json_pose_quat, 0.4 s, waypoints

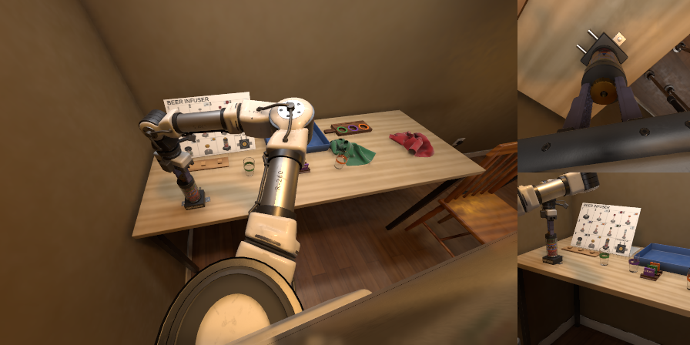R 716 119 169, 0 0 -100, -65 -76 0, 30. Camera 245 -23 662, 63 -20 -75, -30 -95 0
{"arm": {"position": [0.716, 0.119, 0.169], "rotation": [0.000, -0.939, 0.344, -0.002], "gripper": 0.030}}

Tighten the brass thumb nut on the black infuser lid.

{"arm": {"position": [0.715, 0.119, 0.169], "rotation": [0.005, -0.915, 0.405, -0.002], "gripper": 0.020}}
